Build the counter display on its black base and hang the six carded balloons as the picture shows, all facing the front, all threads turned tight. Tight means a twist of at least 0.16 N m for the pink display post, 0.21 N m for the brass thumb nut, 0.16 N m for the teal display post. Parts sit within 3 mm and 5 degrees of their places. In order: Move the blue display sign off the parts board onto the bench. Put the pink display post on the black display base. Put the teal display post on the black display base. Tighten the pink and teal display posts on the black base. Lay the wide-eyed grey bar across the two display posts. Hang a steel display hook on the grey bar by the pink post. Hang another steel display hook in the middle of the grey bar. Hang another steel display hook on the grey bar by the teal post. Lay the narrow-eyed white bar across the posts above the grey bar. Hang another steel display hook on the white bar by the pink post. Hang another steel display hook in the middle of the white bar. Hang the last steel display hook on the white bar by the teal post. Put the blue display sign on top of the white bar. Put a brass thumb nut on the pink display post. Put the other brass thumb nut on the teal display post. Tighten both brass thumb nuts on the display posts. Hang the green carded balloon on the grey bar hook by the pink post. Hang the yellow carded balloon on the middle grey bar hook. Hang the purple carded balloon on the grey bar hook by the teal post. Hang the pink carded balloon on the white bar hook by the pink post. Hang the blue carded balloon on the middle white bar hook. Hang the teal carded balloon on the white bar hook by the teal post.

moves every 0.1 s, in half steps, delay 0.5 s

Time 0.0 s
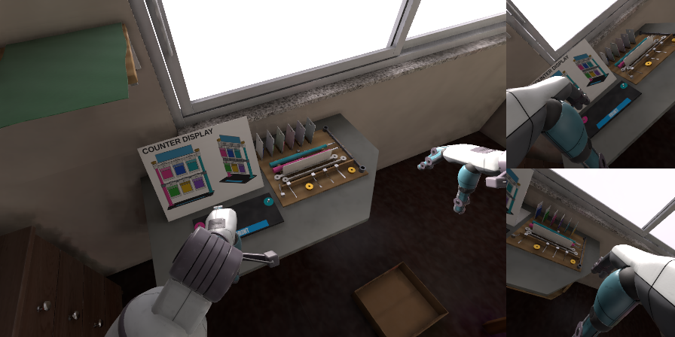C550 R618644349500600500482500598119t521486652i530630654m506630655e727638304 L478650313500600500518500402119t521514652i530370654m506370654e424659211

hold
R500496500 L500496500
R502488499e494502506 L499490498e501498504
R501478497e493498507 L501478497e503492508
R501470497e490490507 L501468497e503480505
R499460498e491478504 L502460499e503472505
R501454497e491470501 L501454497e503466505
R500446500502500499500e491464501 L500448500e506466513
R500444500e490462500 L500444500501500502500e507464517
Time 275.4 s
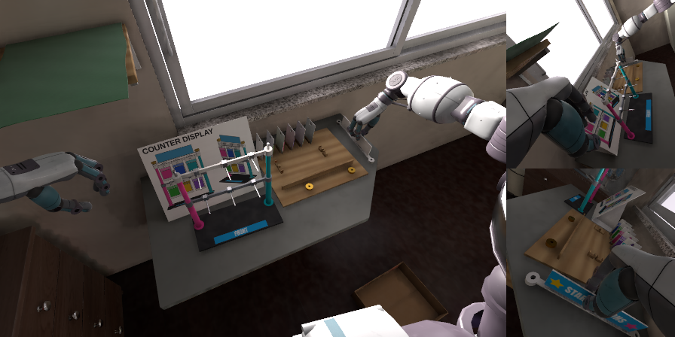C550 R606699461495600500404495473000t521547653i530565654m506567654e669622369 L405613326510598517447520418025t521465653i530420655m506420655e409598194

R500490500
hold
hold
R500500500
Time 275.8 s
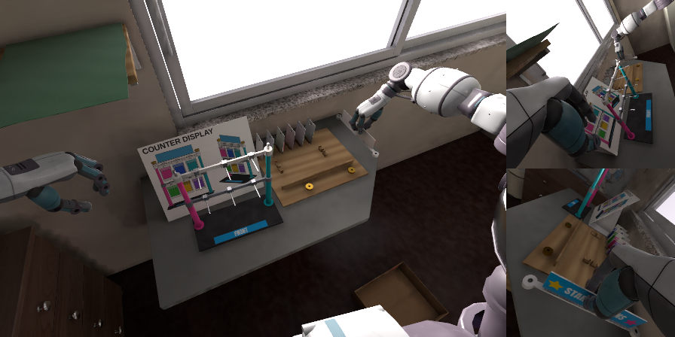C550 R606689461495600500404495473000t522548653i531564655m506567654e671618369 L405613326510598517447520418025t521465653i530420655m506420655e409597194

hold
R493494493500502500500
R478480481500506500500
R460462466500510500500
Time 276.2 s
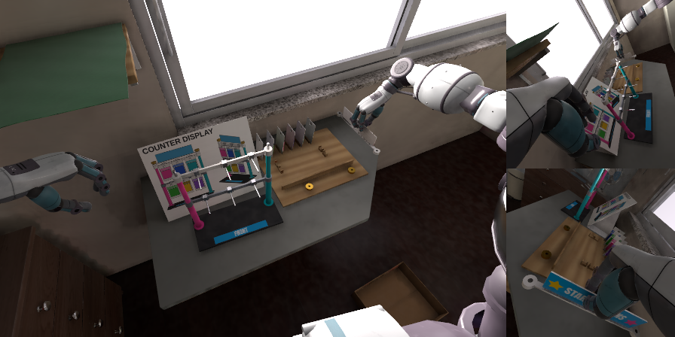C550 R606688460495600500404495473000t522548653i531564655m506567654e672617369 L405613326510598517447520418025t521465653i530420655m506420655e409597194

R444446449500514500500e551468480
R433436437500516500500e555462475
R429432434499518503500e549462476
R429432437499520503500e538464481
R429434437498520501500e529464485
R429436437498520501500e523464487
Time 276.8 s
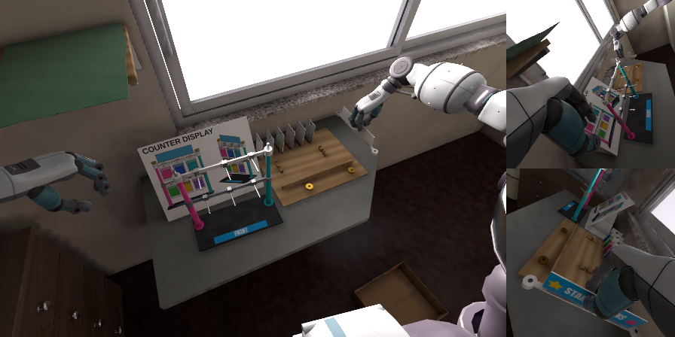C550 R601683456495600500403496478000t522548653i531564655m506567654e679614366 L405613326510598517447520418025t521465653i530420655m506420655e409597194

R427434438499520503500e516462492
R427432438499520503500e508458497
R427434438499520503500e503456498
R425432439499520503500e496450501
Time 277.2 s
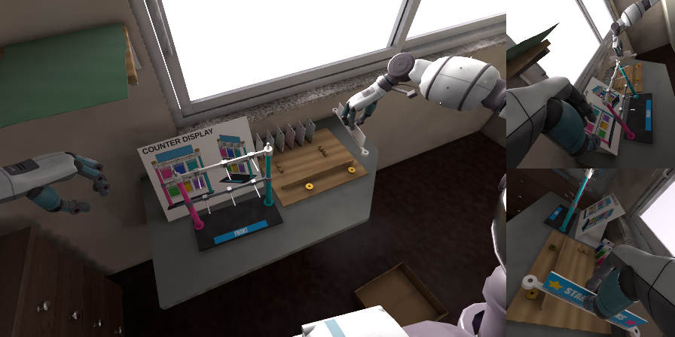C550 R586669443496600501401496491000t522548653i531564655m506567654e687605362 L405613326510598517447520418025t521465653i530420655m506420655e409598194

R425432439499522503500e488448503
R424438441500522500500 Le500502500
R422436442500522500500
R421442440500524500500e467444512
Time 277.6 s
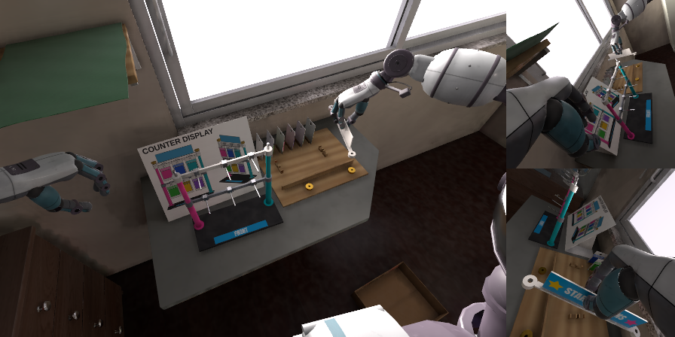C550 R572656430496600501400496505000t522548653i531564655m506567654e689597361 L405613326510598517447520418025t521465653i530420655m506420655e409598194

R420434443501524502500e463436510
R418440442499524503500e451436514
R415444442498526501500e442434515
R413444443500528500500
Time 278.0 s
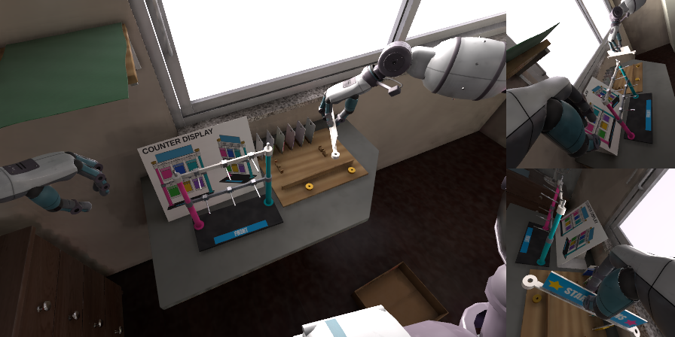C550 R556642417496600502402496521000t522548653i531564655m506567654e685586363 L405613326510598517447520418025t521465653i530420655m506420655e409598194

R411448444500528500500
R410454445500528500500e417434513
R405454446501530502500
R403460445501530502500
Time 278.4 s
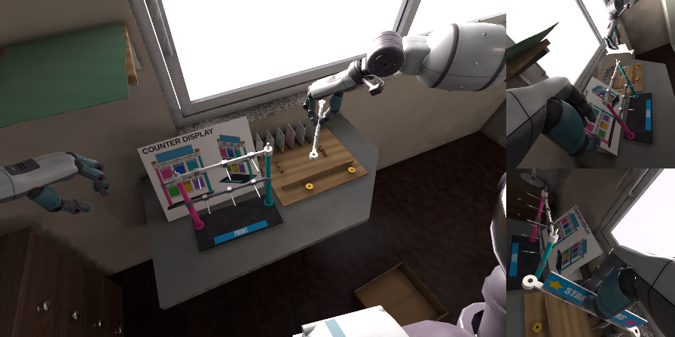C550 R540630405496600502407495537000t522548653i531564655m506567654e676573365 L405613326510598517447520418025t521465653i530420655m506420655e409598194

R401466446500532500500e388442506
R399472450502532499500e376438499
R397480451502532499500e370444494
R394486453500534500500e364452488
